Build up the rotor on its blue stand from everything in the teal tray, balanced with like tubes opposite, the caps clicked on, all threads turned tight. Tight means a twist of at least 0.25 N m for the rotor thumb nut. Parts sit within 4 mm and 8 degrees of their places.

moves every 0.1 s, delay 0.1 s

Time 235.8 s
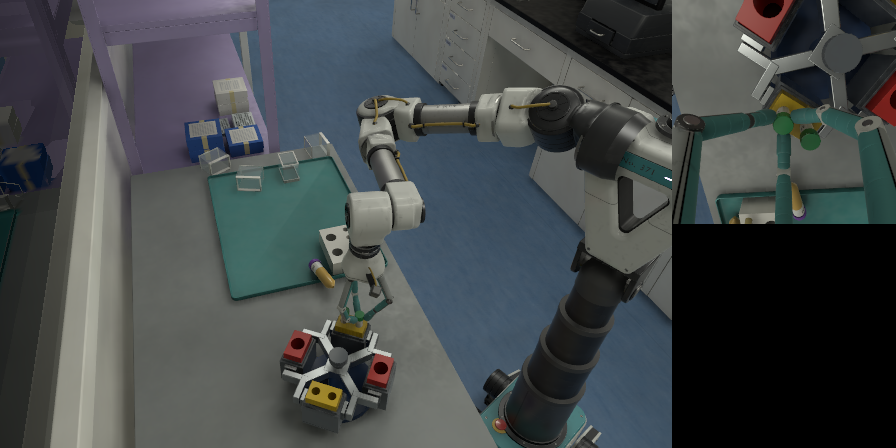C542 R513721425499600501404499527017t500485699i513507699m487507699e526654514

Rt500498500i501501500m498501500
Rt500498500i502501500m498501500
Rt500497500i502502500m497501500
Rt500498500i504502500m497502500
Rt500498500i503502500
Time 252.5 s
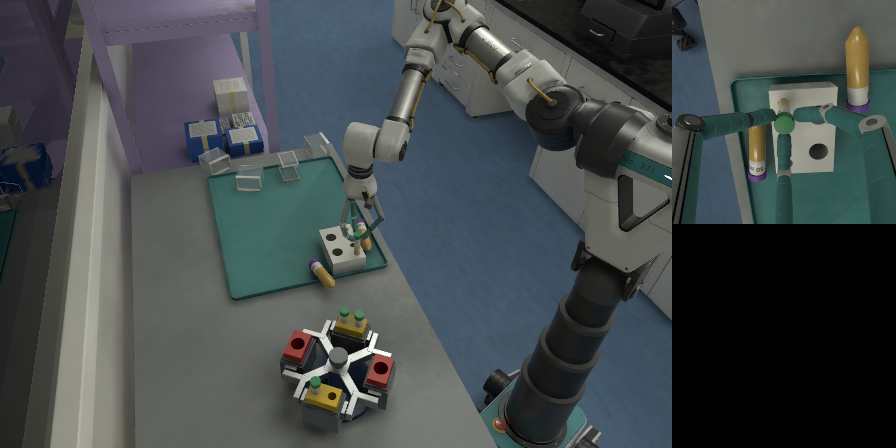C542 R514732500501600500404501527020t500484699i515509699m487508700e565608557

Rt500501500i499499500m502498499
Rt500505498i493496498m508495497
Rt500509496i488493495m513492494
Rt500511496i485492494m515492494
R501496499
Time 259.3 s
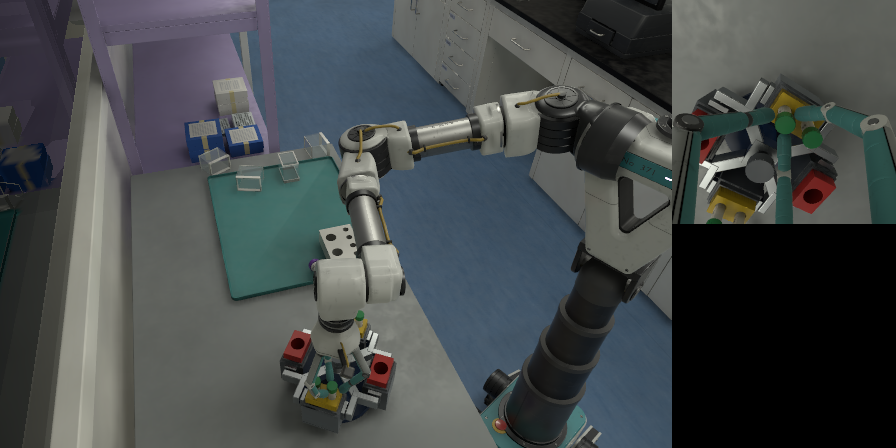C542 R499721381498600500404498527026t500481699i518510699m483510700e516648472

hold
R501496500t500499500
R501485504
R500474511t500497500i502501500m498501500
R498472528500499500500t500492500i507504500m493504500
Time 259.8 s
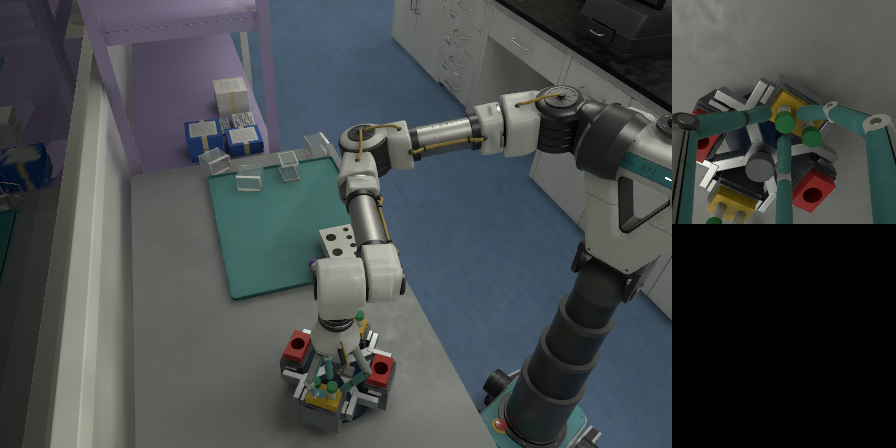C542 R499720382498600500404498527030t500479699i519511700m481511700e516648473

R496480546500498500500t500490500i509505500m491505500
R494490559501497499500
R494498565501496499500
R494502565500496499500
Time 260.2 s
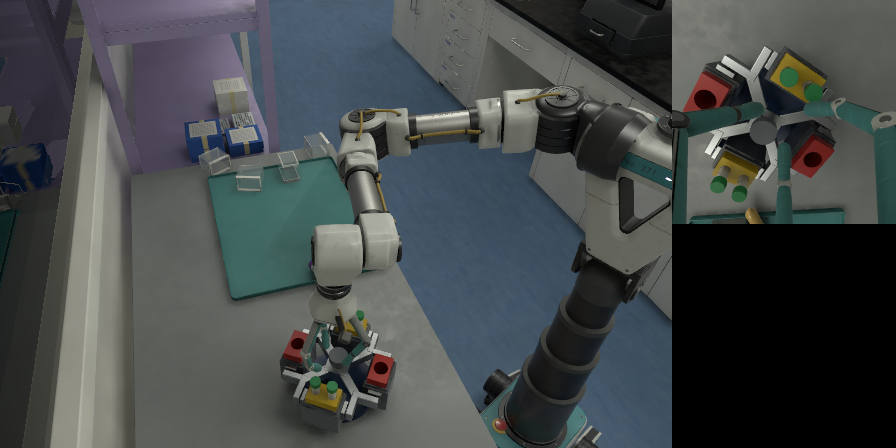C542 R497713395497600500403498525049t500469699i527516700m473516700e516644486

R494504565500496500500
R494504565500496500500
R494505564501496499500
R494507564501496499500
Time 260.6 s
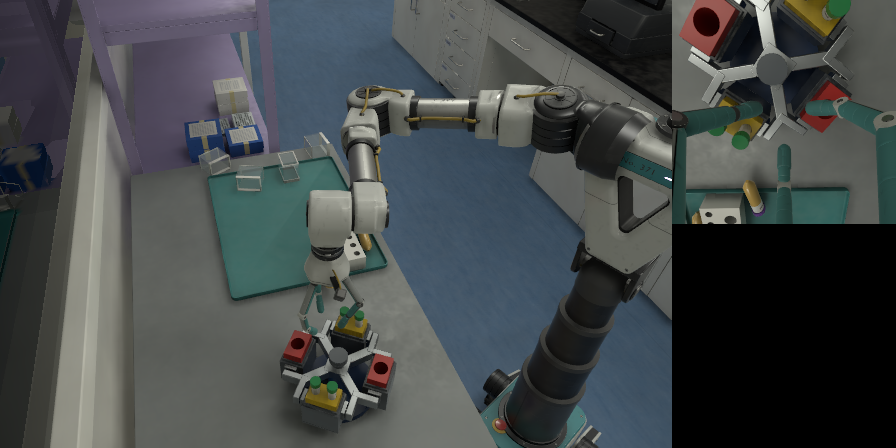C542 R494714418498600499402498520051t500468699i528516700m472516700e520642507

R494511563501497499500
R494514563500497500500
R494517562500497500500
R494519562500496500500
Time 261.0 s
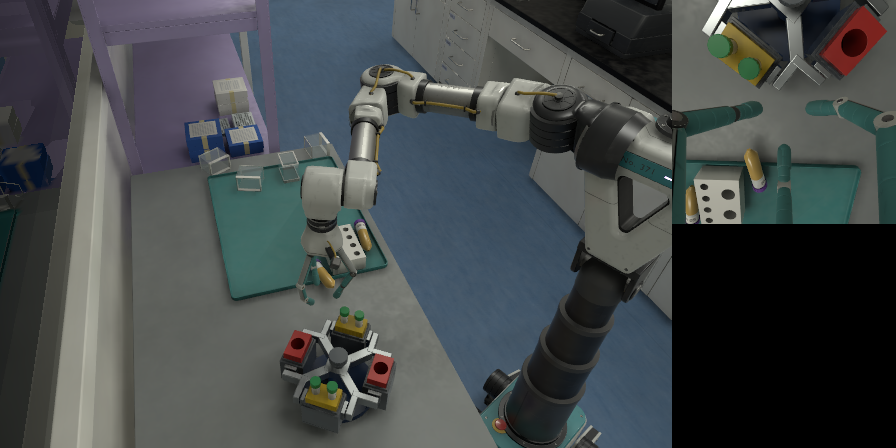C542 R492718440499600500401499516051t500468699i528516700m472516700e529638524

R494520561501496499500
R494520562501496499500
R494520561501496500500
R494520562500497500500
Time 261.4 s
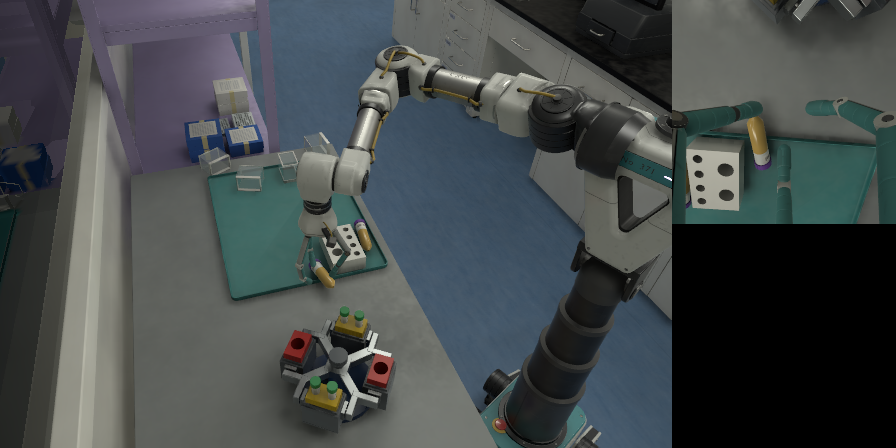C542 R489726461500600500401500512051t500468699i528516700m472516700e538633537

R494520561500497500500
R494520561500497500500
R495519559500496500500e518491516
R496516550
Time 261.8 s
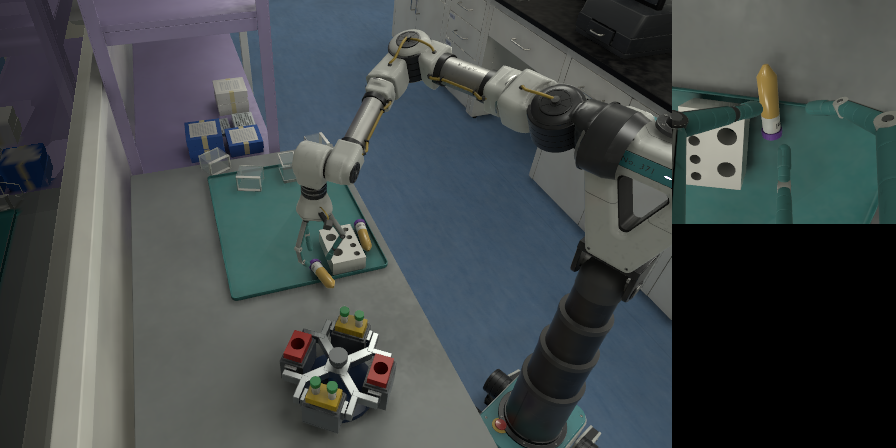C542 R486733483500600500400500507051t500468699i528516700m472516700e546627545

R497512538500498500500
R499506521
R500502510
hold
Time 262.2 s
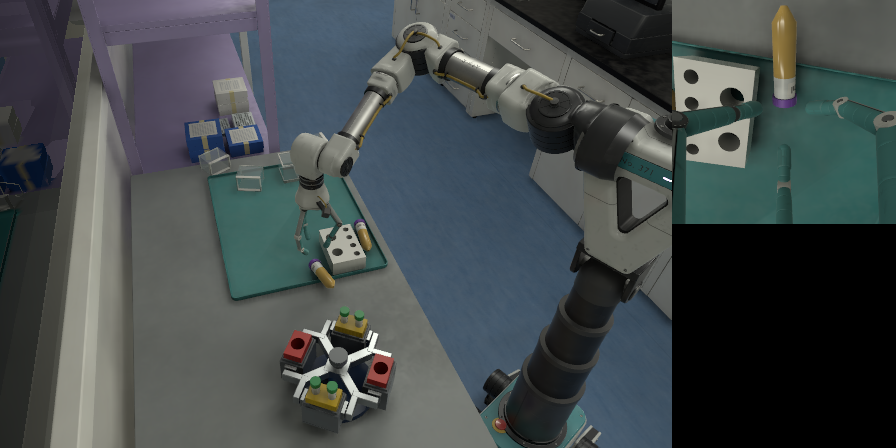C542 R484738498500600500400500505051t500468699i528516700m472516700e550625549

hold
hold
R500501498502499497500
R499504498504498493500
R496507497506497489500
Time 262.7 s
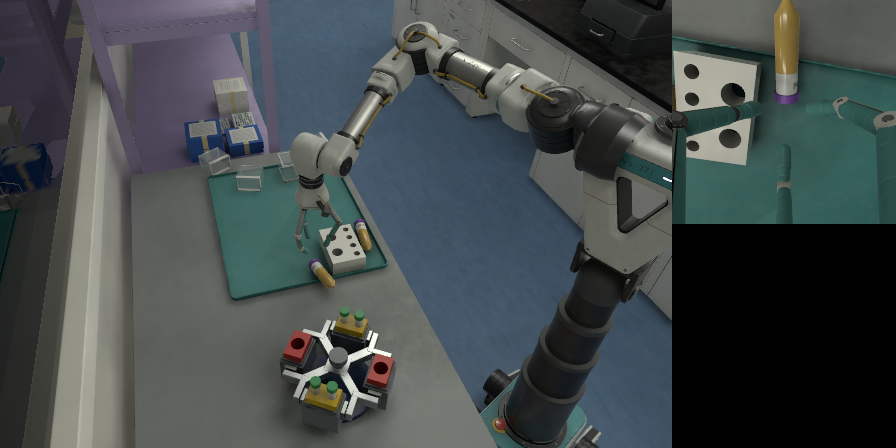C542 R484739498501600500400501504051t500468699i528516700m472516700e550625549

R495509497508497486500
R495510496509497485500
R497512496509497485500e468524465
R498522497506497489500
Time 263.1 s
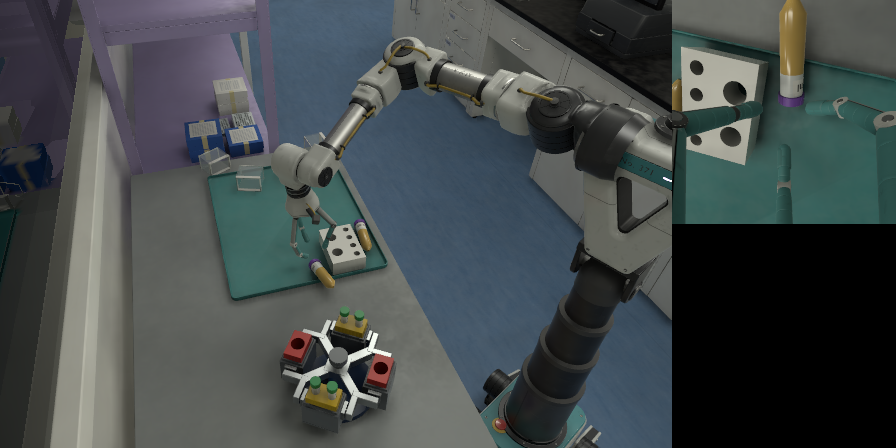C542 R483742498516598509401516501051t500468699i528516700m472516700e541632541

R500531498
R501533500
R502528500
R501516500
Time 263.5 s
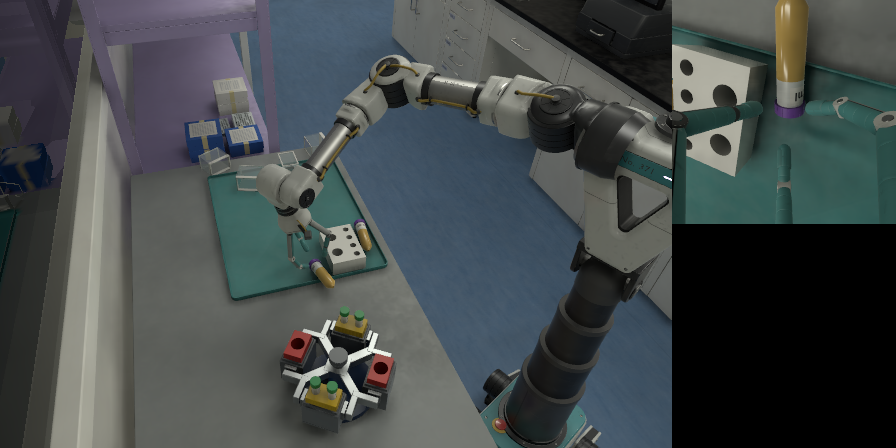C542 R483751497526596514403526500051t500468699i528516700m472516700e534638532

hold
R501500500
Rt500502500i497498500m503498499
Rt500508500i496497500m505497499
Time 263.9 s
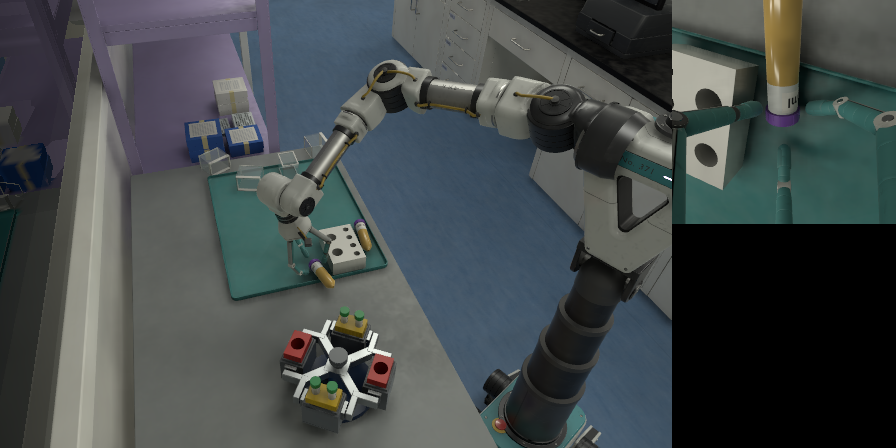C542 R483756497525596514403526500051t500468699i528516700m472516700e533640531

Rt500505500i496497500m505497500
Rt500505500i495498500m504498500
Rt500504500i495498500m504498500
Rt500501500i499499500m501499500
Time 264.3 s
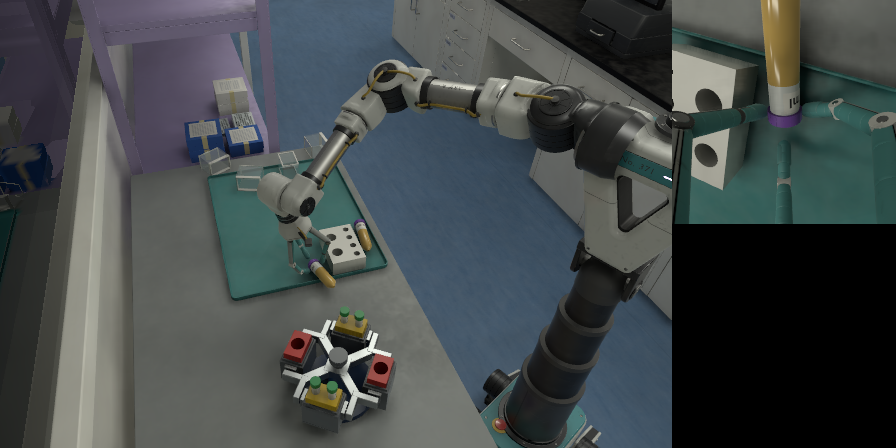C542 R483756497525596514403525500040t500474699i524513700m477513699e533640531

R502497500500500501500t500501499i498498499m502499499
R503492500498501504500
R505486499496502509500t500503500i497497499m502498500
R507478498493503514500t500503500
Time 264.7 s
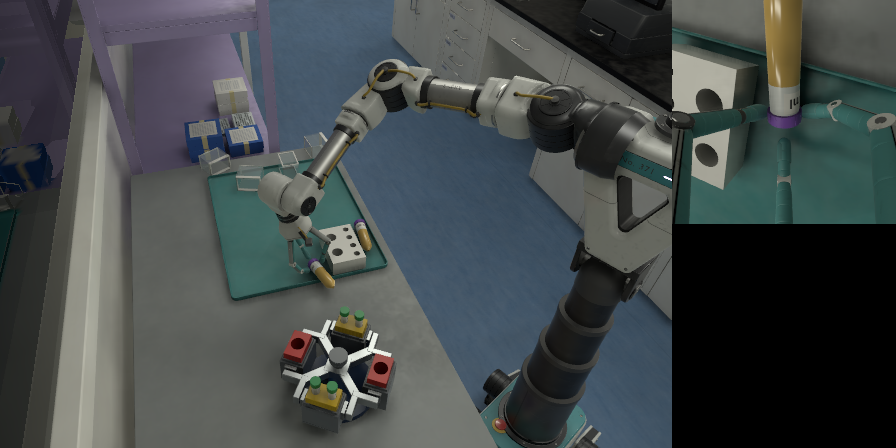C542 R483755497524596514403524500036t500475699i522513699m480512699e534639532

R511472496492503516500m501499500
R514468490491503516500
R516466483492503513500
R517464475495502508500
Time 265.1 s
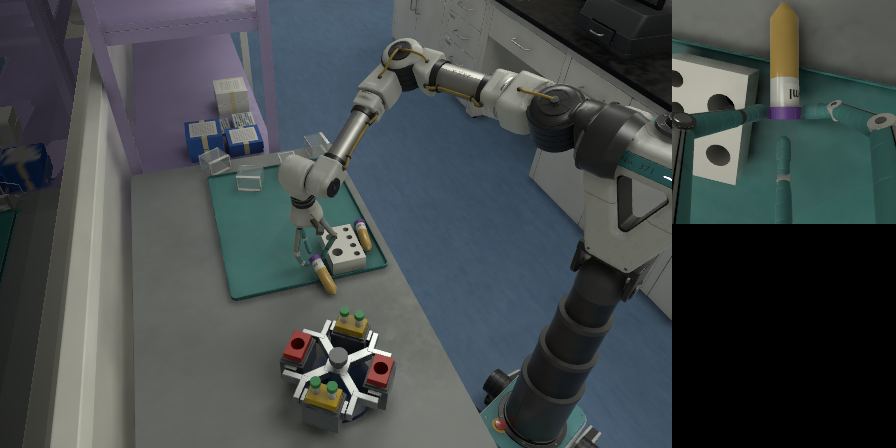C542 R485747496507600505400507502035t500476700i522513699m481510699e543630543

R517463469
R517462467499500501500
R517462469
R515465475
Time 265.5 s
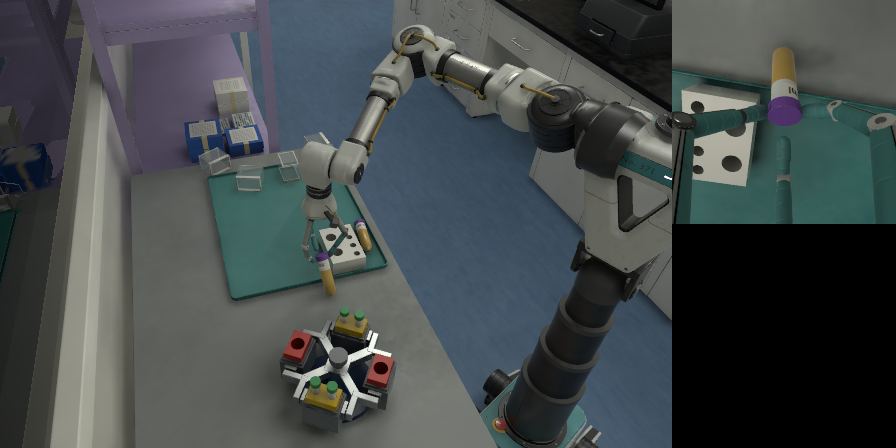C542 R489735486499600501400499504035t500476699i522513700m482510699e548626547

R512470481
R508481488
hold
hold
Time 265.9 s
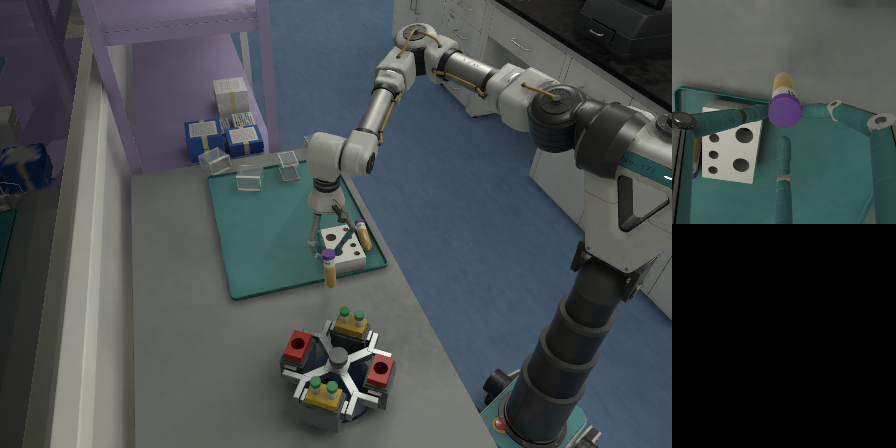C542 R494725479499600500400499504035t500476699i522513700m482510699e548625548

hold
R505489488t500504499i496495499m502499500
R510478476t500506499i494494498m504498499
R515466461i493494498m504498499
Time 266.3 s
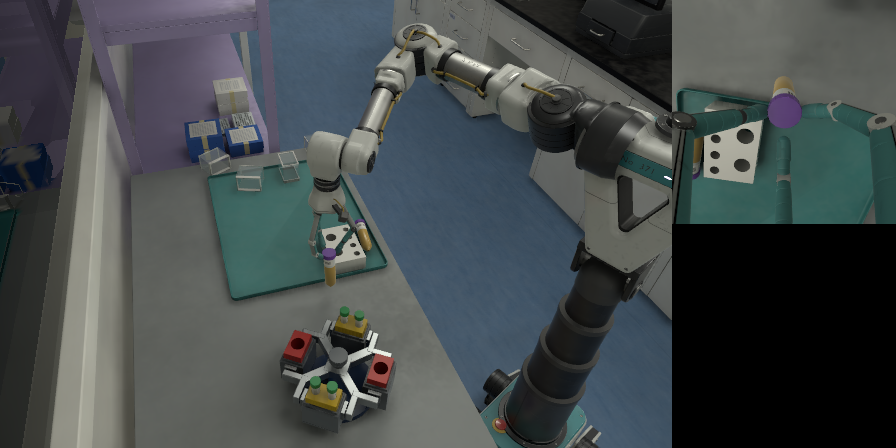C542 R494724478500600500400500504034t500476699i522513700m482510699e548625548

R518460454m503498499
R519457450i493493498
R519456450
R519456449
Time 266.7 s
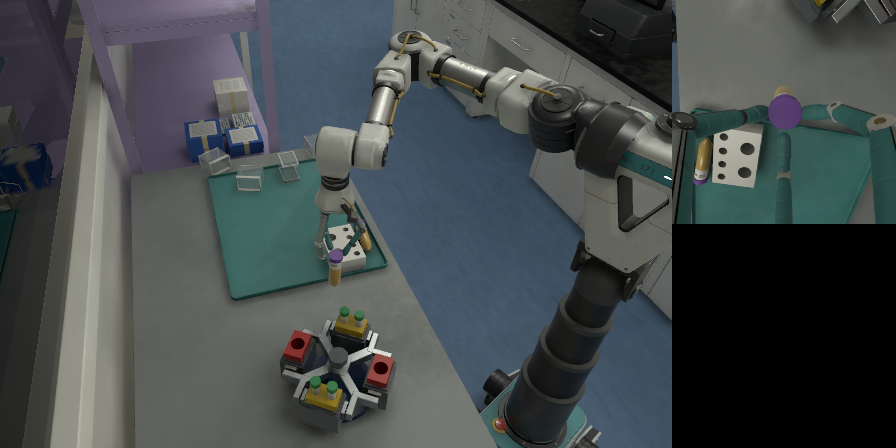C542 R499712463499600500400499504030t500477700i521514699m486508698e543628543

R520456449
R520458448
R520462446t500506498i495492498e470505459
R522472443500501499500
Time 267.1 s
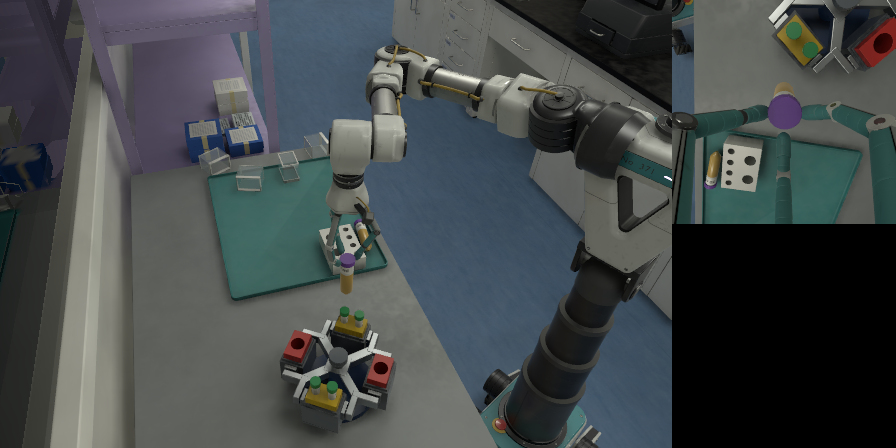C542 R505697445499600500400499504030t500477700i521514699m486508698e533632532

R523482439
R524493437
R524502437
R524512439
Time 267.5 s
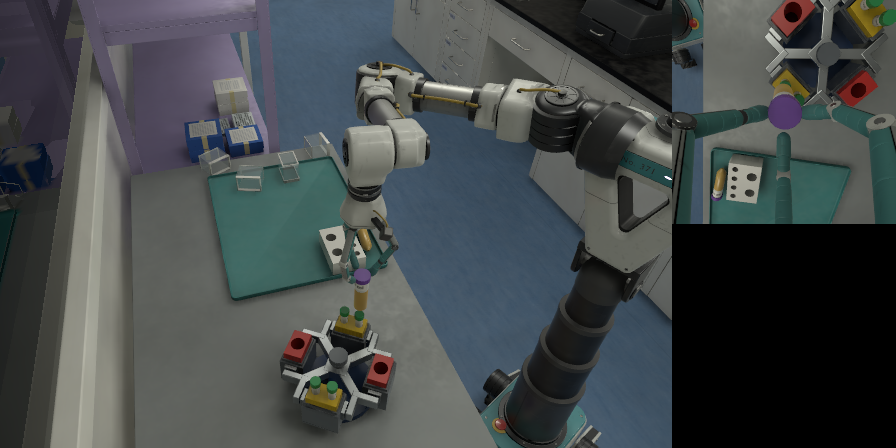C542 R513690425500600501400500504030t500477699i521513699m486508698e522634513

R522520443
R519522452
R514518464
R510511480
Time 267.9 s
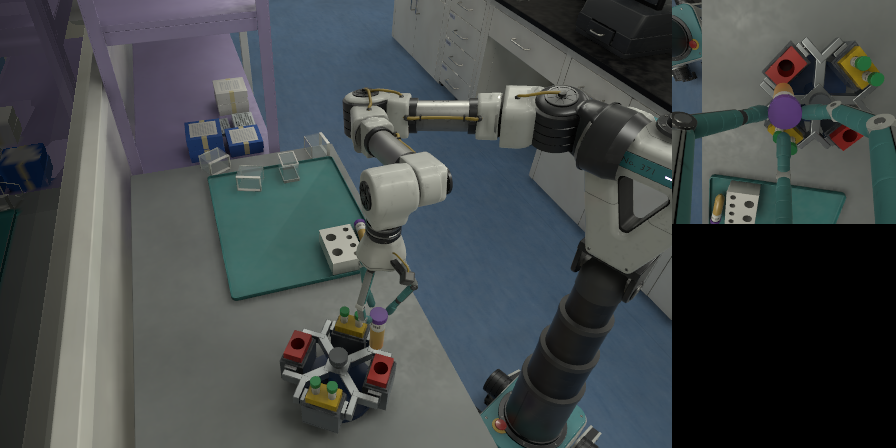C542 R520695405500600501400500504030t500477699i521513700m486508698e517640493

hold
R502500498
hold
hold
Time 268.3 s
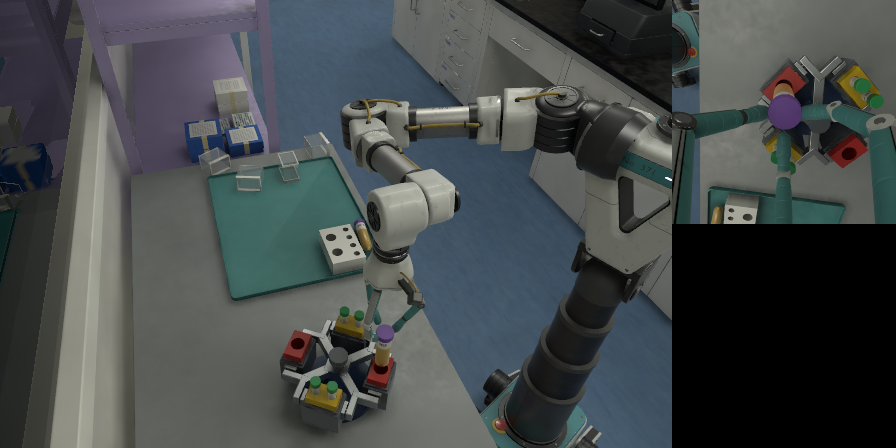C542 R522699399500600501400500504030t500477699i521513700m486508698e516642489

R502503502496500500500e502497514
R502508504494500501500e504499522
R502517505e505505522
R503526503
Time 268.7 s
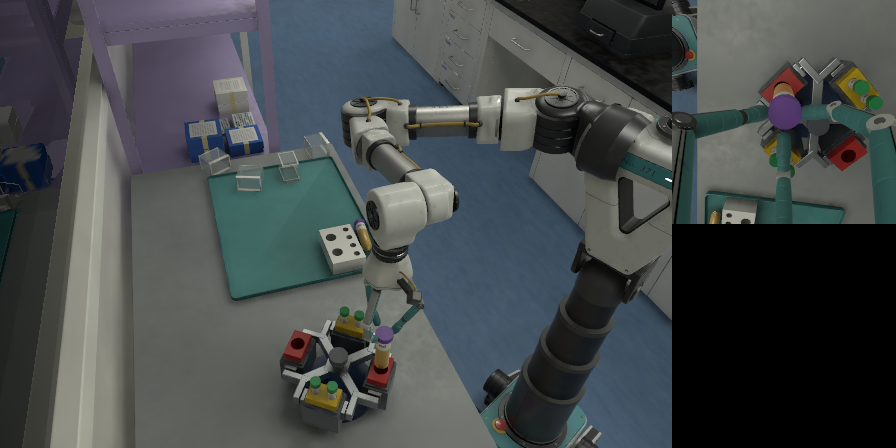C542 R522700399500600497400500505030t500477699i521513700m486508698e516642492

R502539500499500500500
R501547499
R501544500
R502534500
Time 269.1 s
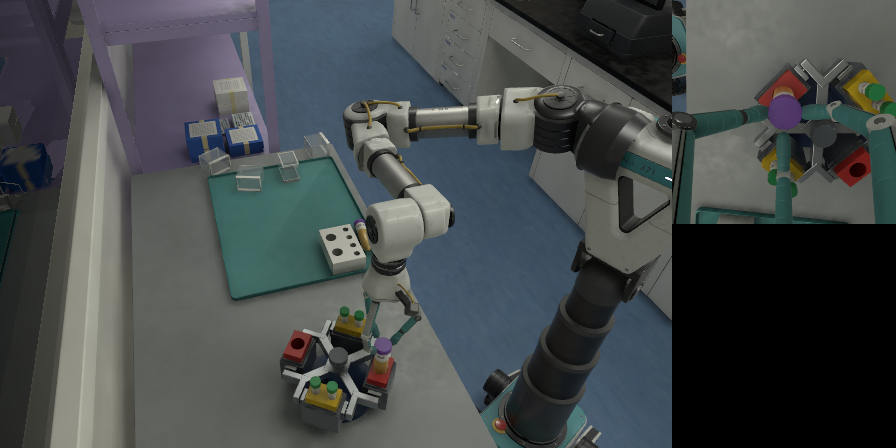C542 R522712400500600495400500505030t500477699i521513700m486508698e518647495

R502519500
R502508499
hold
hold
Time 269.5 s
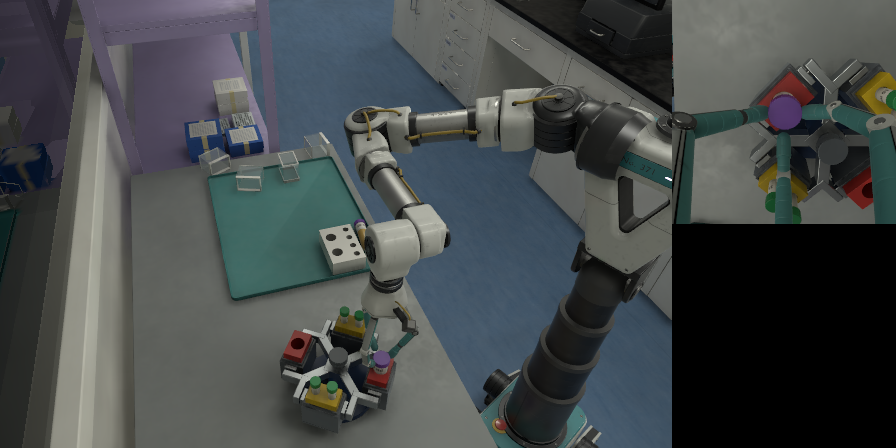C542 R522721400500600495400500505030t500477699i521513700m486508698e519651495

hold
Rt500503499i498496499
Rt500501500i500500501
Rt500499500i501500500m499501500
Rt500498500i501501500m498501500
Rt500497500i502500499m497502500
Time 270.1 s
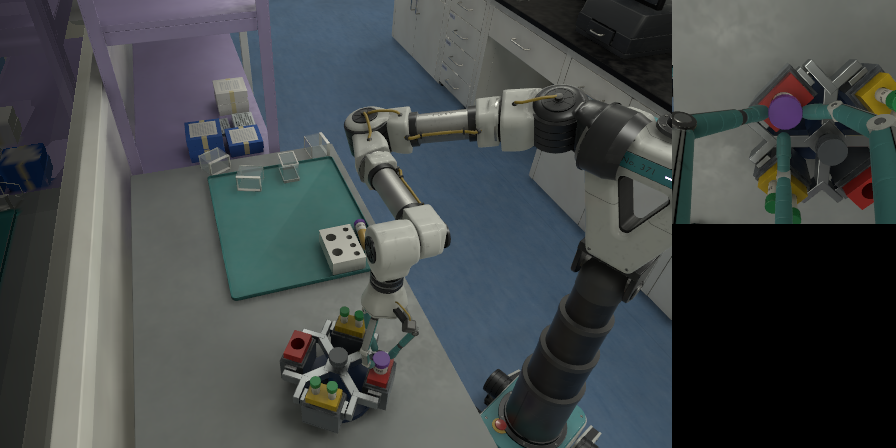C542 R522721400500600495400500505031t500476699i522515700m486508698e519651495

Rt500497500i503501500m497502500
Rt500495500i504501500m492505501
Rt500497500i502501500m492505501
Ri501500500m493504501
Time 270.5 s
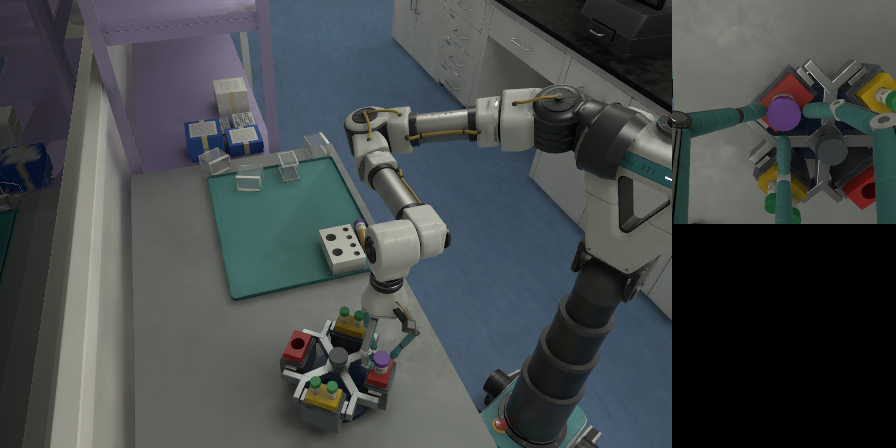C542 R522721400500600495400500505040t500472699i525515700m481511698e519651495

hold
R502492503m498501501
R501479506
R501472519t500495501i504502500m496503501
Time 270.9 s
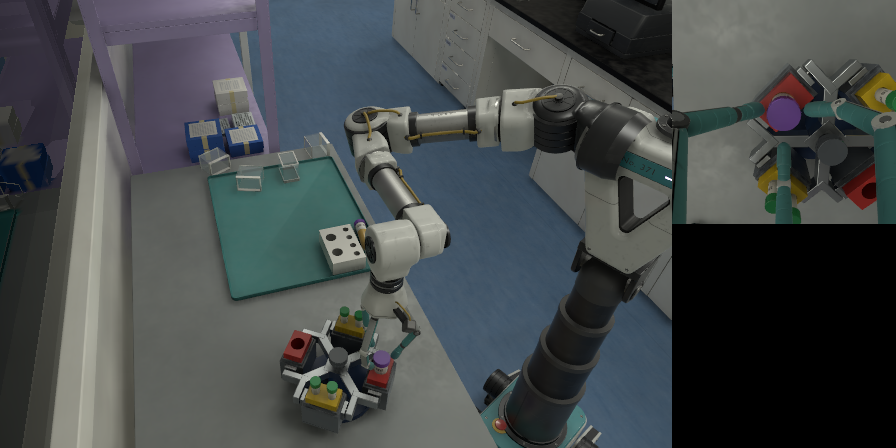C542 R522721400500600495400500505047t500470699i526516700m475515699e519651495

R500476538500502500500t500495500m496502500
R500488555501504500500
R499497564501505499500
R500504565501505499500
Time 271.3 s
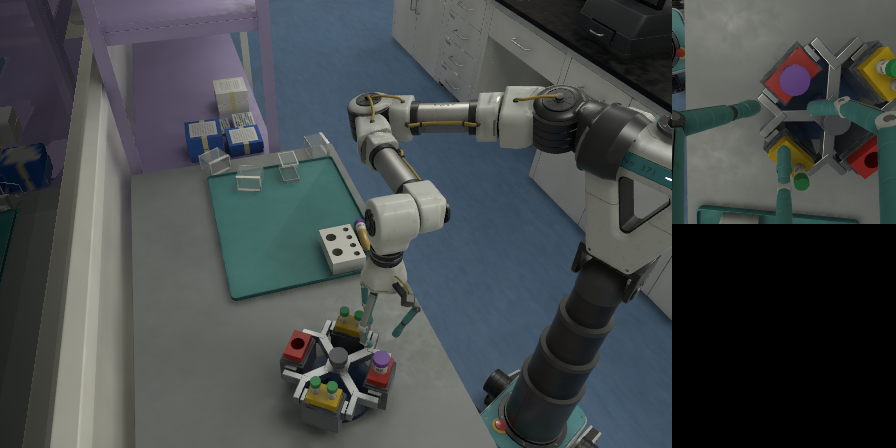C542 R522713411499600495400500507056t500465699i529517700m470517700e521645506

R499507564501504499500
R500509564501504500500
R500511564501504500500
R500513564501505500500
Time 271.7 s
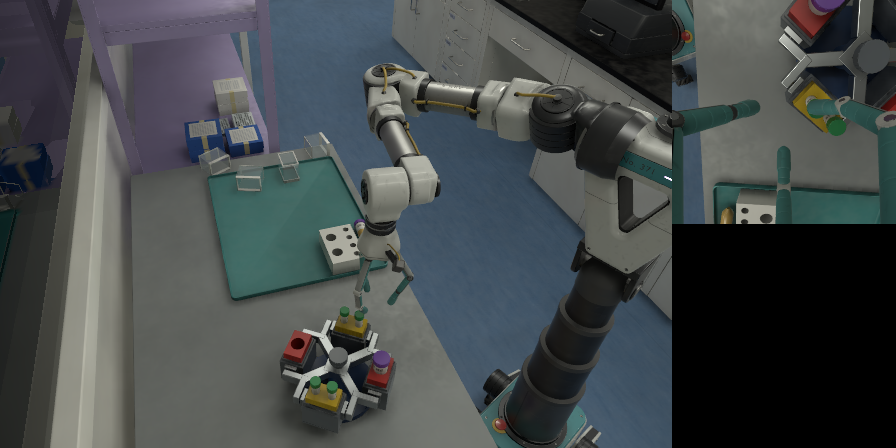C542 R521716434500600495401500512056t500465699i530517700m470517699e531638528

R500514563501504500500
R499515563501504500500
R499515563501504500500e543470537
R499515563501505500500
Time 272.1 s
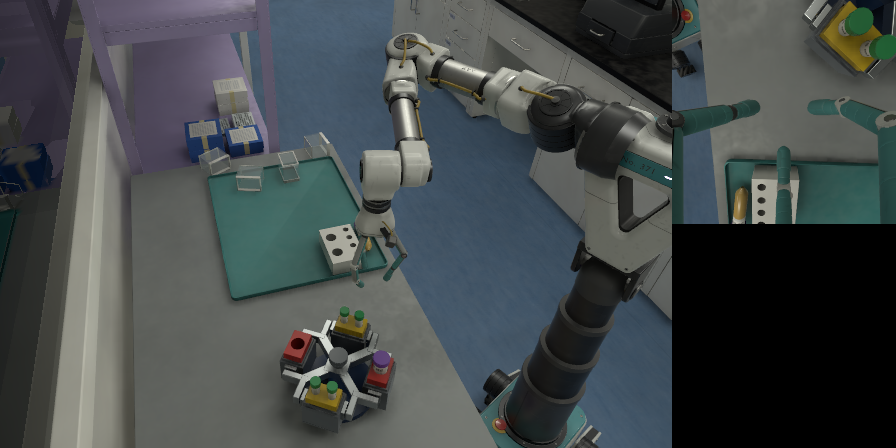C542 R520721456500600496401500517056t500465699i530517700m470517699e544627544

R499515563501505500500
R500515564501504500500
R499516564501504500500
R500516564501504500500
